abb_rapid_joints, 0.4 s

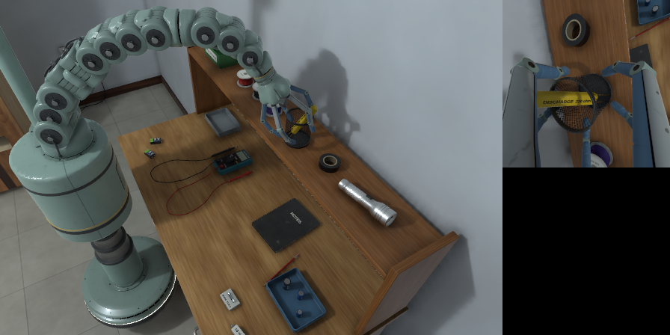R joints 24 17 4 10 -5 21 -143, 658 -352 1173, 43 -24 -87, -31 87 -39, 99, tips 0 -57 191, 52 -17 191, 33 45 191, -33 45 191, -54 -18 191. Torso joints 221. Camera 140 -1009 1861, 33 61 -72, 88 -48 0
MoveAbsJ [23.9,16.7,3.6,9.7,-4.5,20.5,-143.1], vmax, fine, tool0;
g_MoveTo 99.5;
Set_thumb [0.0,-57.2,190.9];
Set_index [51.7,-16.8,191.2];
Set_middle [32.5,44.7,190.9];
Set_ring [-32.5,44.7,191.1];
Set_little [-54.2,-17.6,191.5];
Set_torso [220.8];

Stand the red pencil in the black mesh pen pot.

MoveAbsJ [23.9,15.9,3.6,9.2,-4.4,21.7,-143.2], vmax, fine, tool0;
g_MoveTo 124.8;
Set_thumb [0.0,-69.9,191.3];
Set_index [66.9,-21.5,191.2];
Set_middle [41.5,56.7,190.9];
Set_ring [-41.5,56.7,191.1];
Set_little [-66.5,-21.9,191.5];
